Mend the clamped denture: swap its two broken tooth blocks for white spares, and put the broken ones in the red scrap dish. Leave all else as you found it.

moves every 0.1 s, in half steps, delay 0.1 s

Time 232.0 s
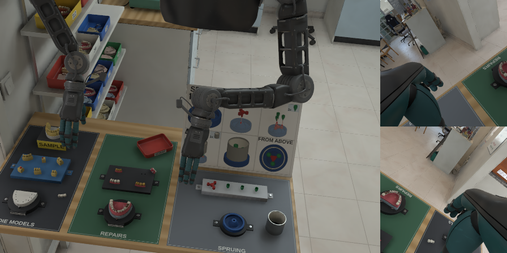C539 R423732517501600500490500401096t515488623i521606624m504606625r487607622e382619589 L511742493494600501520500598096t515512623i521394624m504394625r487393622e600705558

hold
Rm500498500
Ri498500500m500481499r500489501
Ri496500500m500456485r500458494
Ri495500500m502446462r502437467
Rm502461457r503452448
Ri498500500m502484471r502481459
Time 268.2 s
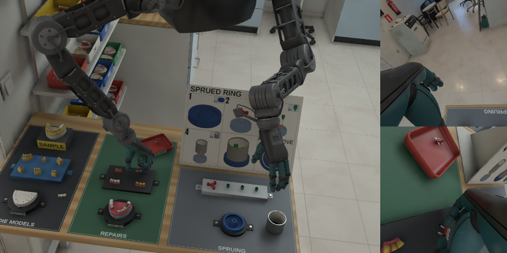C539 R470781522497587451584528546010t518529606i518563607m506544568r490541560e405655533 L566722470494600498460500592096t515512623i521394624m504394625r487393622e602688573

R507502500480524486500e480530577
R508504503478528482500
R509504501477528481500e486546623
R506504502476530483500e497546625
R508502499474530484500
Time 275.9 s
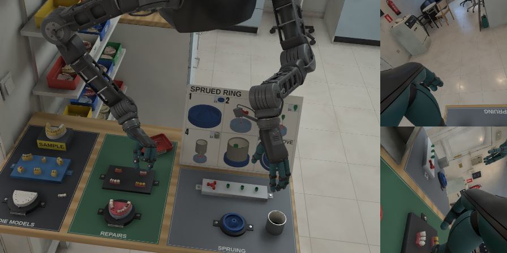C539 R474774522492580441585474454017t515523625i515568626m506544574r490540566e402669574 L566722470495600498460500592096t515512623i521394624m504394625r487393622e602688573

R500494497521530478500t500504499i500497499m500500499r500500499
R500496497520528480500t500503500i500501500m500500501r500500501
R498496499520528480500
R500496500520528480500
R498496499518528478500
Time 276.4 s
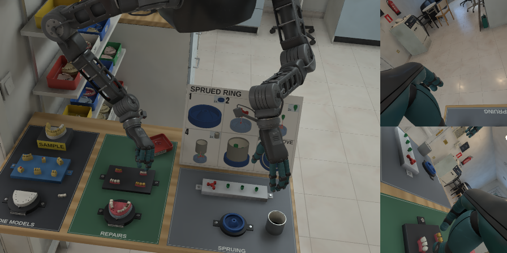C539 R474773523496591458564470429012t515528624i516565625m506543574r490540566e402668578 L566722470495600498460500592096t515512623i521394624m504394625r487393622e602688573

R498496499518528478500
R497498500520528480500
R498496499520528480500
R498496499521528478500
R497498498521528478500
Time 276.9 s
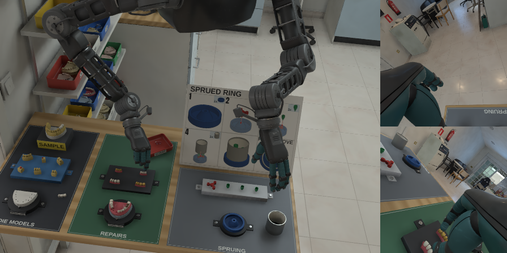C539 R474772523506596473539473412012t515528624i516566625m506543574r490540566e402668581 L566722470495600498460500592096t515512623i521394624m504394625r487393622e602688573

R496498499520528480500
R497498498520530480500
R498498499520530480500
R498498499520528480500
R497498500520528480500
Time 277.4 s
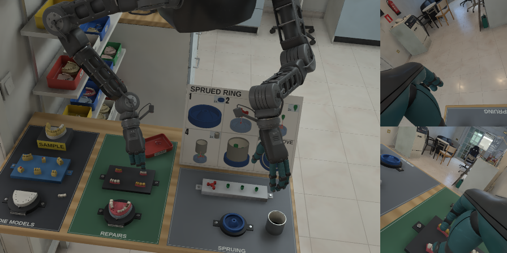C539 R473772523520597487510485402012t515528624i516566625m506543574r490540566e402667583 L566722470495600498460500592096t515512623i521394624m504394625r487393622e602688573

R496498499518526481500e497494498
R496502499516524482500
R498512499512518487500
R499520502509512491500
R500516500
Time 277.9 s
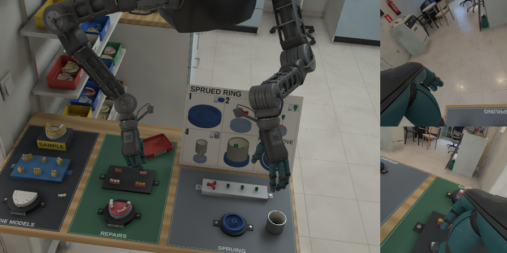C539 R473773524533594495489499401012t515528624i516566625m506543574r490540566e402666584 L566722470495600498460500592096t515512623i521394624m504394625r487393622e602688573

hold
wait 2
R500502500t500502500i500499500r500500499
R500506500t500503499i500498499m500500498r500500498
R500514500498498499500t500501500i500499500m500500499r500500499
R500520500500496497500t500502500i500498500m500500499r500500499e506512499
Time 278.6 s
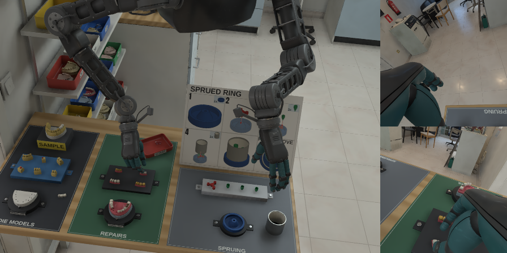C539 R473775524534594495488500401010t515529624i516565625m506543574r490540565e403668585 L566722470495600498460500592096t515512623i521394624m504394625r487393622e602688573

R500524500501496498500m500500498r500500499
R500522500500496500500i500498500m500500501r500500501
R500516500t500502500m500500501r500500501
R499510502498498499500t499501500m500500502
Rt500502500i500498500m500500499
